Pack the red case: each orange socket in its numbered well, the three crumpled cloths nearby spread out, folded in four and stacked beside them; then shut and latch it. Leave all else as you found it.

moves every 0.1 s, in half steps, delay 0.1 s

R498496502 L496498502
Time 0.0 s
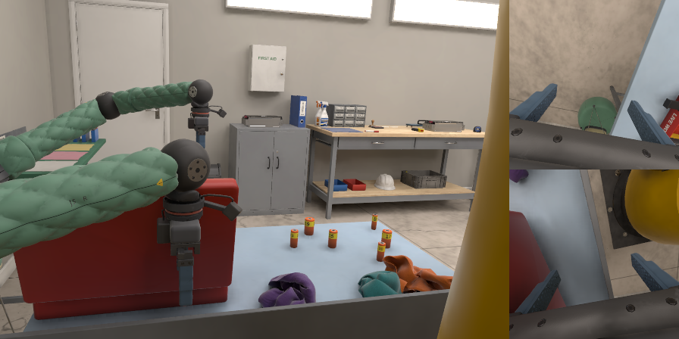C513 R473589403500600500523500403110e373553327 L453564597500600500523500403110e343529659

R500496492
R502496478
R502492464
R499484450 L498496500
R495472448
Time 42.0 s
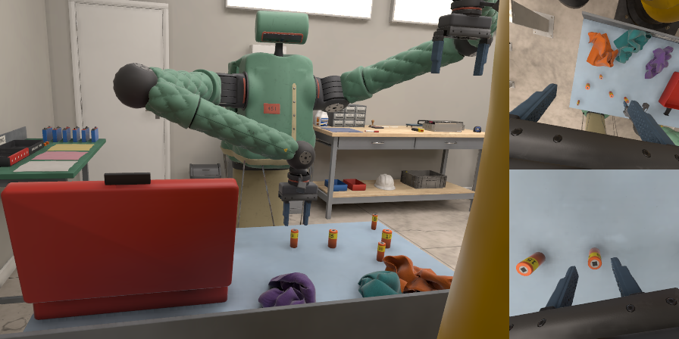C513 R537606528500600499402500479052e421503511 L623489487500600500403500477110e685454596

hold
hold
R498502502
R498510502
R500520504
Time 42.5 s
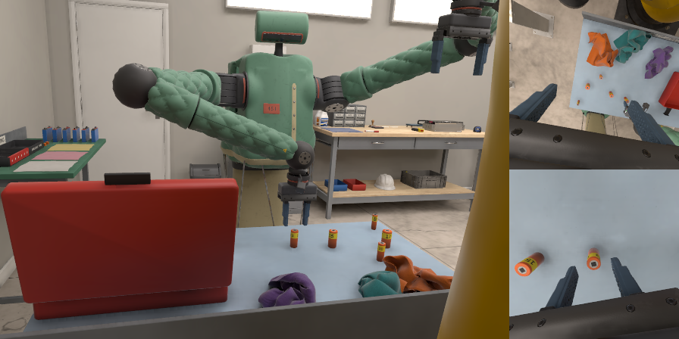C513 R536607528500600499402500479052e421504511 L623489487500600500403500477110e685454596

R500528504
R498532504
R498530504502502498500e510520497
R500522504e508516497 Le492508481
R498512504500500500500
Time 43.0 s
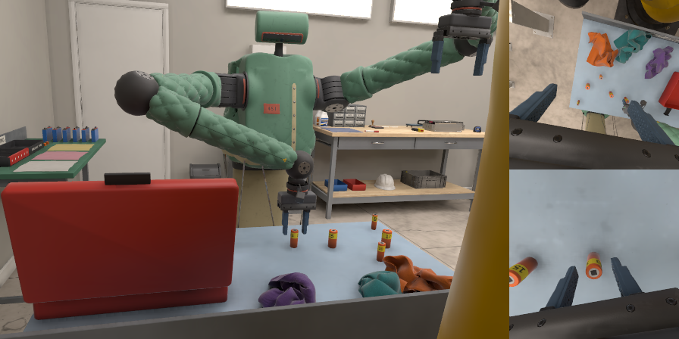C513 R537615528500600500402500479052e423509510 L623490487500600500403500477110e685454596

R498504502
hold
hold
hold
R498498502500500500460
R498498502500500500460
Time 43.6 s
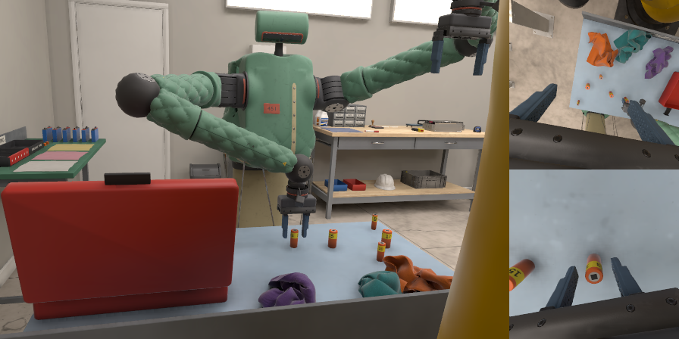C513 R537616528500600500402500479052e423509510 L623489487500600500403500477110e685454596

R498498502500500500460
R498498502500500500465
hold
hold
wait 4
R498488502
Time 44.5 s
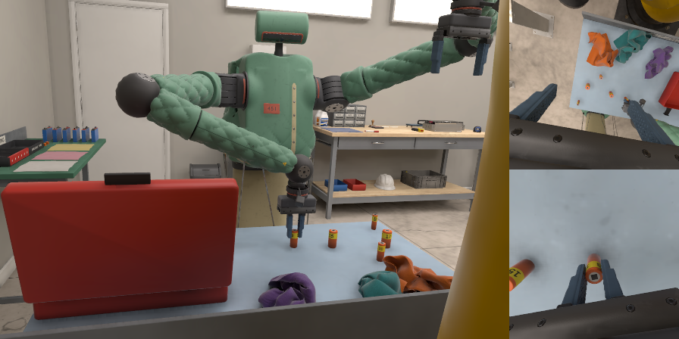C513 R536616528500600500402500479023e423509510 L623489487500600500403500477110e685454596

R496474502
R492454499
R488436499
R482424494e477458510
R475424490e469456513
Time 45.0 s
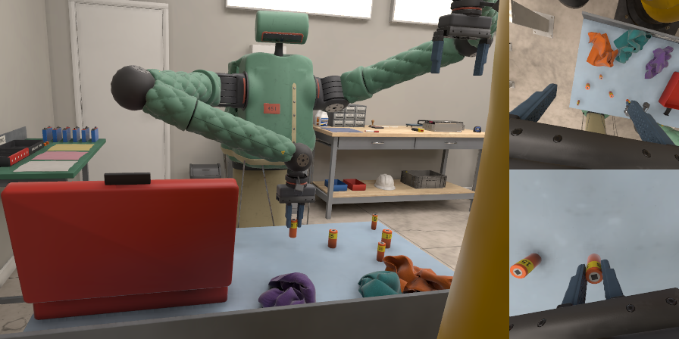C513 R534603527500600500402500479023e418502512 L623489487500600500403500477110e685454596

R458436480e450466522
R442454471e435478528
R425468461e420490537
R413474456498500500500e418492543
R408482454e418496547
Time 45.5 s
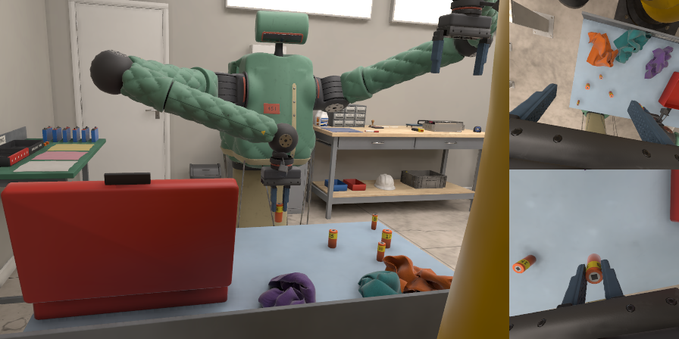C513 R515591517500600500402500479023e398495522 L623489487500600500403500477110e685454596

R408484454e426498548
R410488454e428504548
R410490454e434506548
R410494452e440506547
R412496454500500500500e446510545
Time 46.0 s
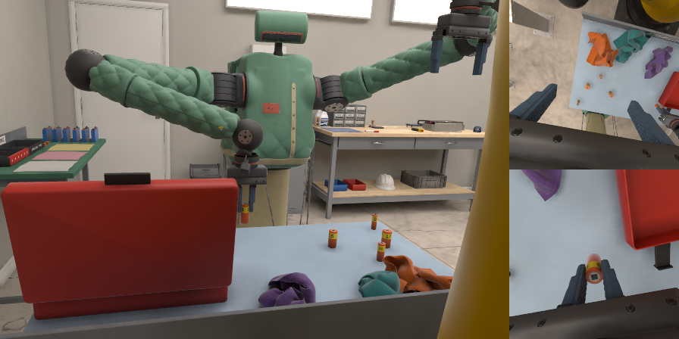C513 R493589505501600500402500479023e377495537 L622489487500600500403500477110e685454596

R410496452e448510546
R410498454e458510541
R412496454e465508537
R410496454e465512537
R412496454e469510533
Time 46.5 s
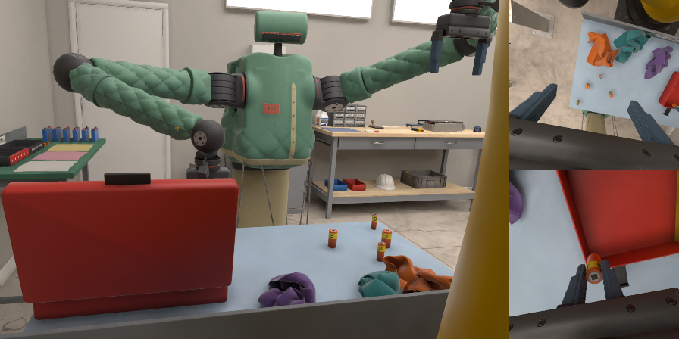C513 R468589492501600500402501479023e362497552 L622489487500600500403500477110e685454596

R410496454e475506530
R414496454e482508523
R414496454e482508523
R412496454e489506515
R410498454e491506513
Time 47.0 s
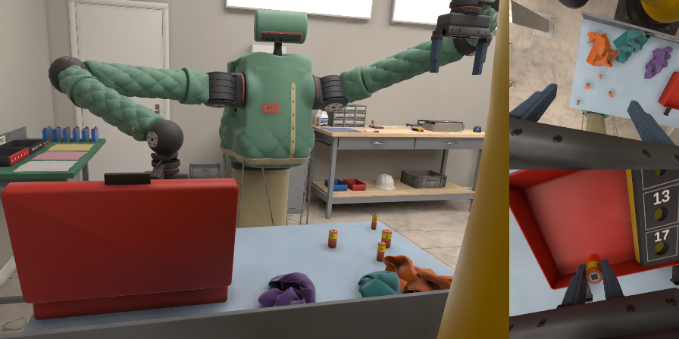C513 R443589478501600500402501479023e353499562 L622490487500600500403500477110e685454596

R412496454
R413500456
R425506459
R435520466
R446528473
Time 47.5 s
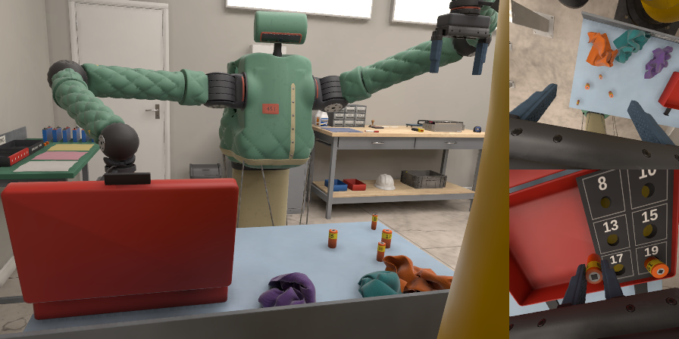C513 R419593465501600500402501479023e350502567 L622489487500600500403500477110e685454596

R460530480e512506481
R475522488e516500475
R486514495
R494504499
hold
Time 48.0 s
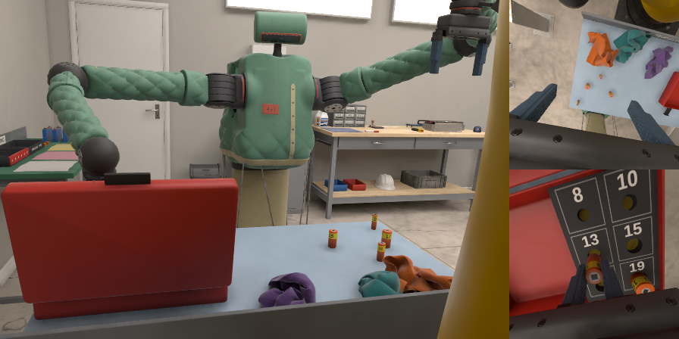C513 R414598462501600500402501479023e350503566 L622489487500600500403500477110e685455596

hold
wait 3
R504494502
R506494505
hold
hold
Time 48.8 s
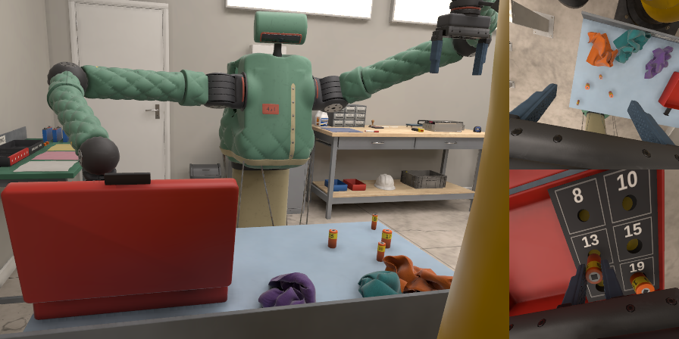C513 R414598463500600500402500479023e351503566 L622489487500600500403500477110e685455596

R502498502
R500500502
R500504502
R500508502
R502514502
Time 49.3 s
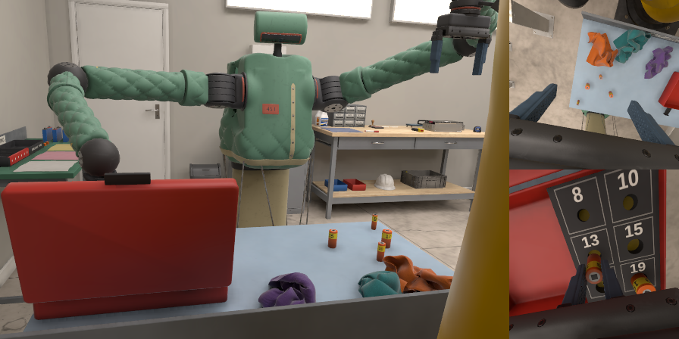C513 R414600462500600500402500479023e351503566 L622489487500600500403500477110e685455596

R502516502
R500516502
R500514502
R502512502
R502510502
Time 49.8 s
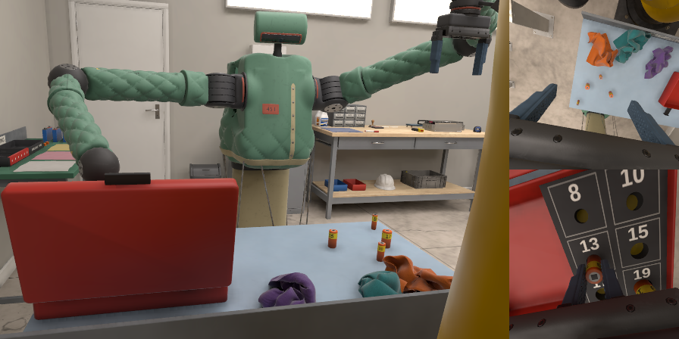C513 R414605462500600500402500479023e352504564 L622489487500600500403500477110e685455596

R502506504
R502502504
hold
hold
R502496502500500502527
hold
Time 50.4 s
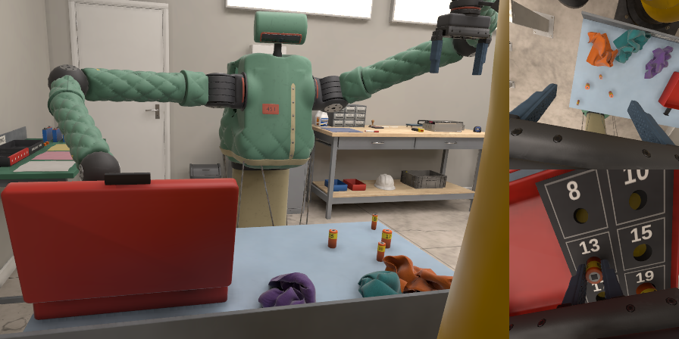C513 R414607462500600500402500479023e352505564 L622489487500600500403500477110e685455596

hold
hold
hold
hold
R502486502
R502474502
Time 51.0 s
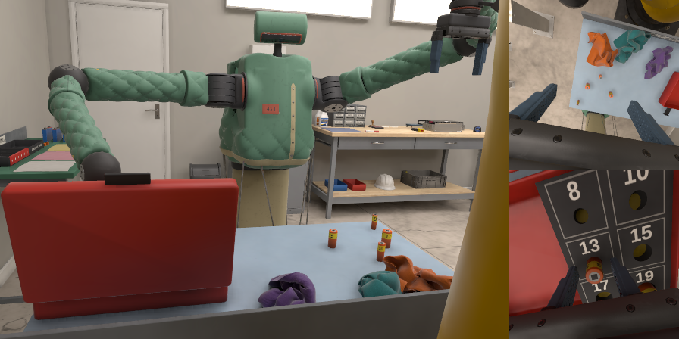C513 R414607462500600500402500479050e352505564 L622489487500600500403500477110e685455596

R506458505
R513446509500498498500e507486491
R531448517
R550458524
R573474535
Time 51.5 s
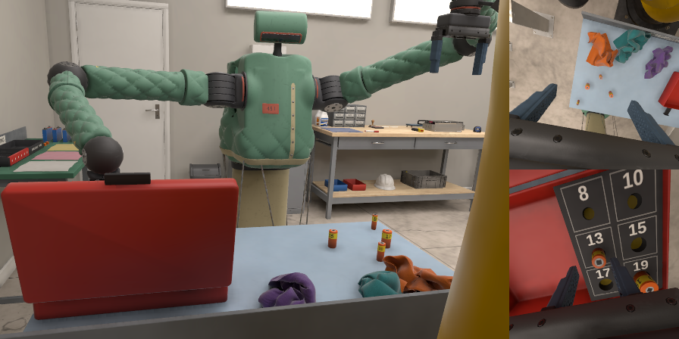C513 R419596464501600500402501478050e351502566 L622489487500600500403500477110e685454596

R589488540e523490466
R596496545e530490458
R596496547e532490457
R600496549
R600494547
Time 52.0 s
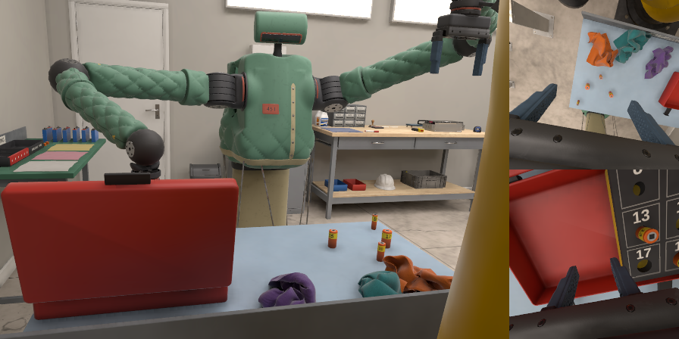C513 R443594475500600500402500478050e356500559 L622490487500600500403500477110e685455596

R598498547
R598496547e549492442
R598498547e556488439
R598496547e558492439
R596496547e557496441
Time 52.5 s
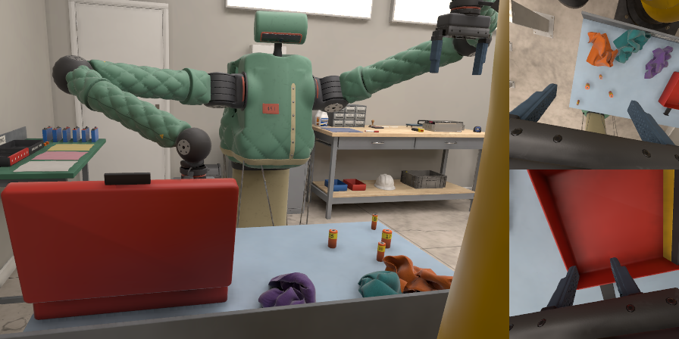C513 R472594488500600500402500478050e367497546 L622489487500600500403500477110e685454596

R598496549e566496438
R598498547e568498438
R598496547500500500500e576498436
R600496547e578496437
R598496547e582498439
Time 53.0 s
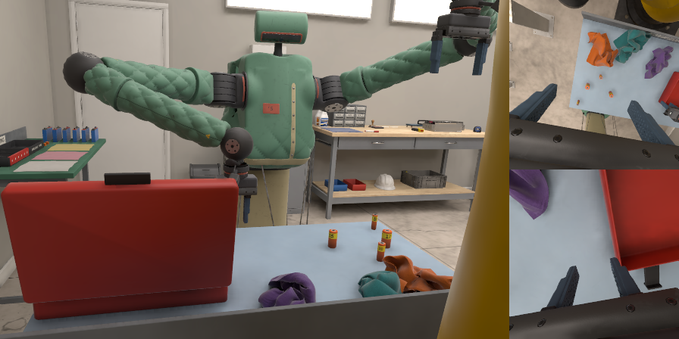C513 R499594501500600500402500478050e384495531 L622489487500600500403500477110e685454596

R598496547e585502441
R598498549e589506444
R598496547e595504446
R596496545e597504450
R598498547e601508453
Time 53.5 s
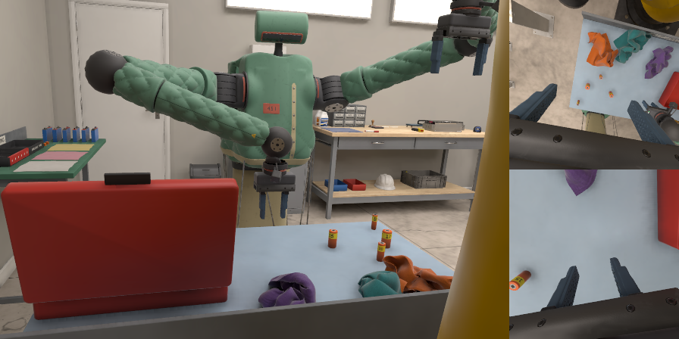C513 R523594511500600500402500478050e407495517 L623489487500600500403500477110e685454596

R596498547e602510457
R596498547e604510461
R594500546e601512467
R590504544e603516471
R587510542e600522477
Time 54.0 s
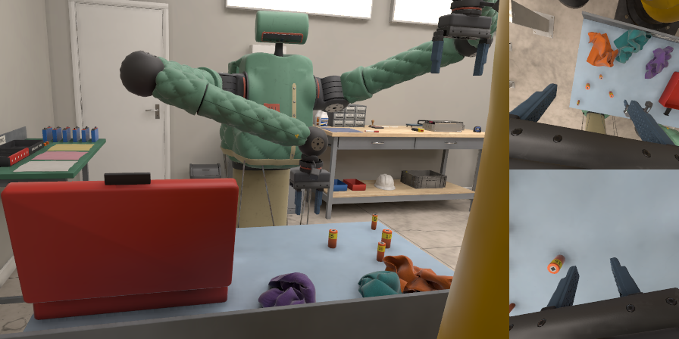C513 R550594524500600500402500478050e435496507 L623490487500600500403500477110e685454596

R573526537e588532482 Le491502485
R558546531e575546487
R539552517e557544491
R523564514e539550493
R511552507
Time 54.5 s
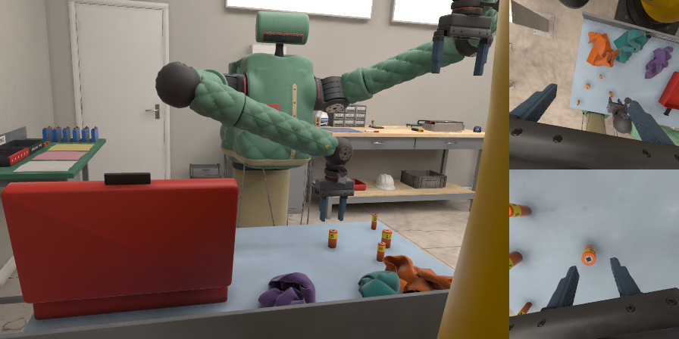C513 R566606531500600500402500478050e453504504 L623489487500600500403500477110e685453596

R501546506
R498530502
R498518502
hold
R498500502
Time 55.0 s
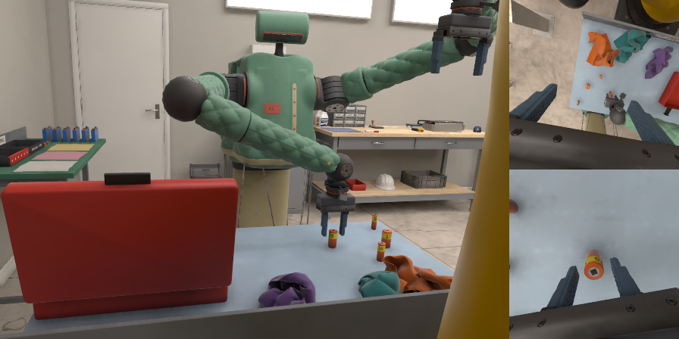C513 R567615532500600500402500478050e455510504 L623489487500600500403500477110e685454596

hold
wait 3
R496496502
R494498501
hold
hold
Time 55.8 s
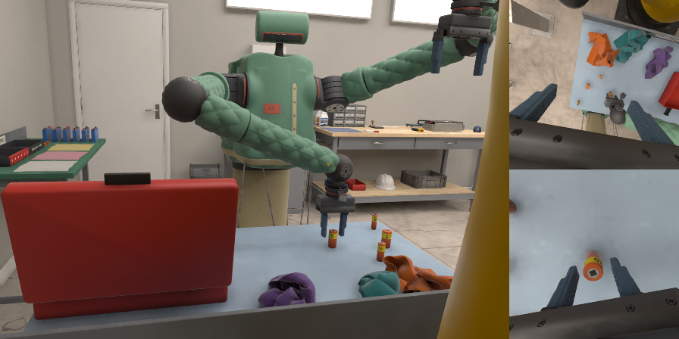C513 R567616532500600500402500478050e454510504 L623489487500600500403500477110e685454596

hold
R498496502500500500460
R498496502500500500460
R498498502500500500460
R498498502500500500461
hold
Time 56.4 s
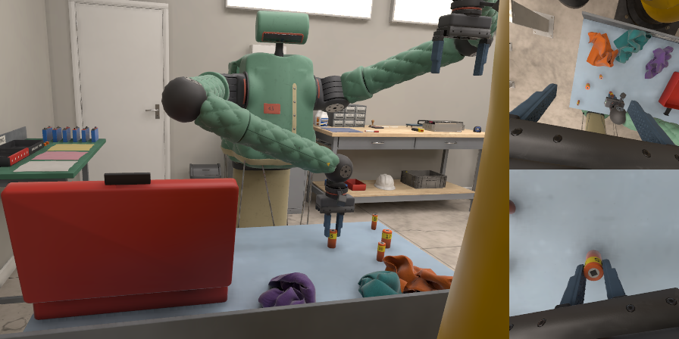C513 R567615532500600500402500478026e454510504 L623489487500600500403500477110e685454596

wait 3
R496488502
R496474500
R494452499e492474501 Le491504483
R490434499e488462501 Le491504483
R484426497e478462504
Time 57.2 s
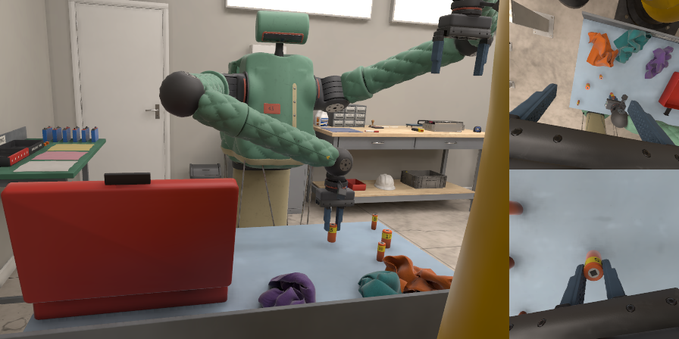C513 R565604531500600500402500478026e452504504 L623489487500600500403500477110e685453596

R473428492e463464505 Le493510483
R453438482500502500500e445470509
R434452474e429476514
R416472469e410490518
R405476462e402490524
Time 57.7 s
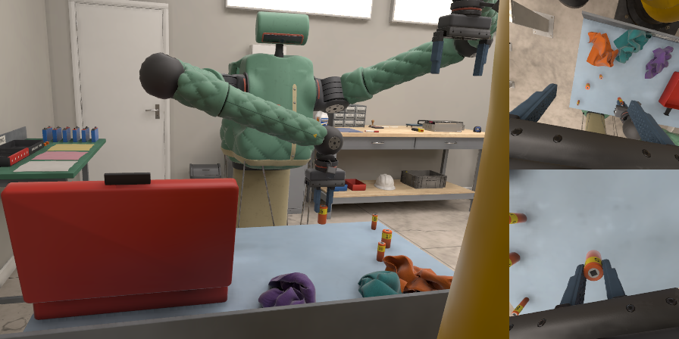C513 R552592525500600500402500479026e434495508 L623490487500600500403500477110e685454596

R405484462e407494526
R401486461e405494532
R405488462e405500536
R403490459e410504538
R403494461e414506541
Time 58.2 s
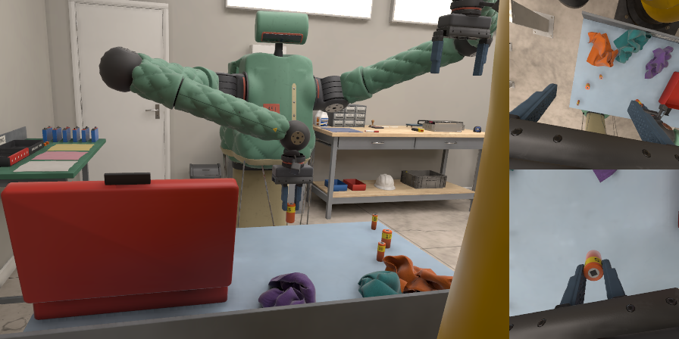C513 R526589514500600500402501479026e406493518 L623489487500600500403500477110e685454596

R401496461e414504545
R403498463e422510545
R405496462e426508546
R403498459e432510546
R403498459e438510547
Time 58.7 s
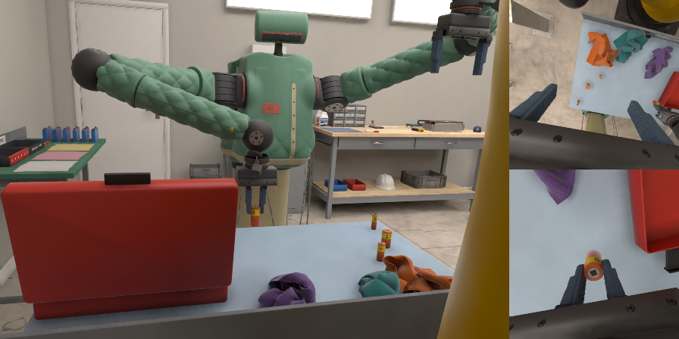C513 R497589502500600500402501479026e383494532 L622489487500600500403500477110e685453596

R403498459e442510547
R403496461e446510547
R405496462e450510546
R407498462e456512542
R405496462e458510542
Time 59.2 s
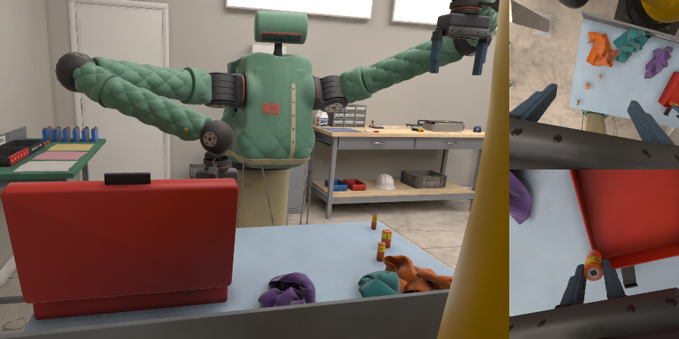C513 R473590492501600500402501479026e365496548 L622489487500600500403500477110e685454596

R407496462e469510535
R405496462e471508536
R405496462e473508534
R407496462e475510530
R405496462e480508526
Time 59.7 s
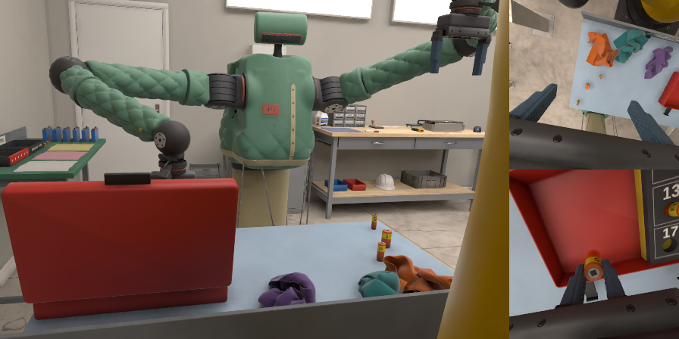C513 R446590480501600500402501479026e354499561 L622489487500600500403500477110e685454596

R407498464e486506519
R409496462e491508513
R407494460e491506513
R407496462e495506508
R407496464e498502504
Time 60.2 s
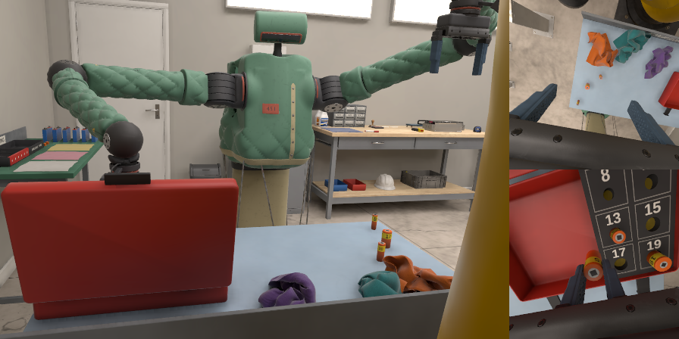C513 R420590469501600500402501479026e349501570 L622489487500600500403500477110e685454596

R407500464
R419508467
R428518472
R444526477
R457532484
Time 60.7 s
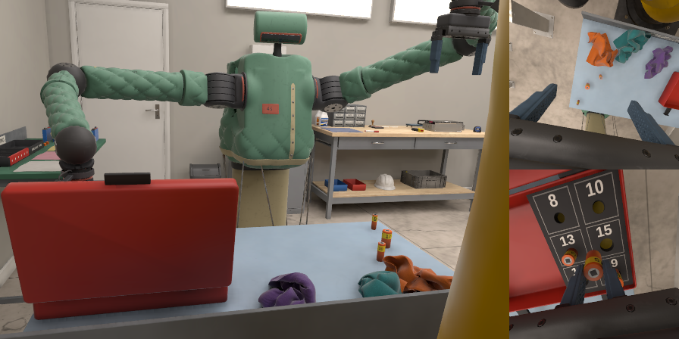C513 R399595460501600500402501479026e347503571 L622489487500600500403500477110e685454596

R475522492
R484514497
R494502499
hold
hold
